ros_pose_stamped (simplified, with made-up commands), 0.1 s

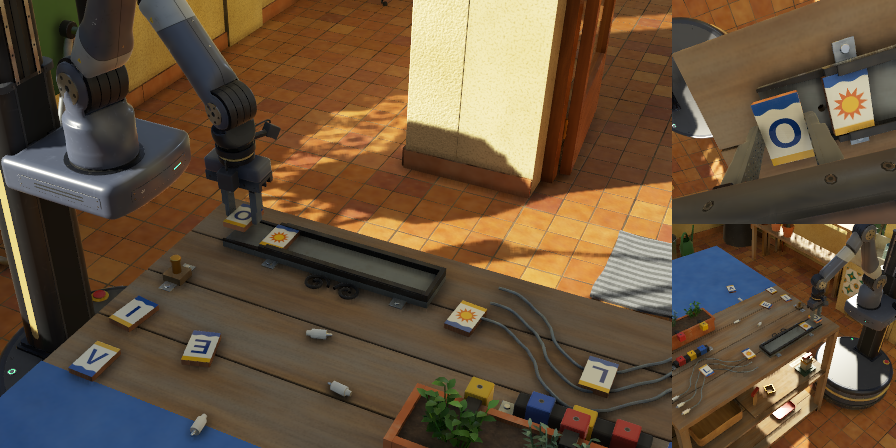R 452 -89 52, 1 7 -100, 100 0 1, 44. Base. Camera 1228 -1261 962, -37 74 -56, 89 45 0
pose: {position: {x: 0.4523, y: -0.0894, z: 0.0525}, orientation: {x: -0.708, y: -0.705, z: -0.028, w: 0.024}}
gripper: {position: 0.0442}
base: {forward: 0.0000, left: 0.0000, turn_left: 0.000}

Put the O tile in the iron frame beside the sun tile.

pose: {position: {x: 0.4522, y: -0.0899, z: 0.0522}, orientation: {x: -0.706, y: -0.707, z: -0.028, w: 0.024}}
gripper: {position: 0.0383}
base: {forward: 0.0000, left: 0.0002, turn_left: 0.000}
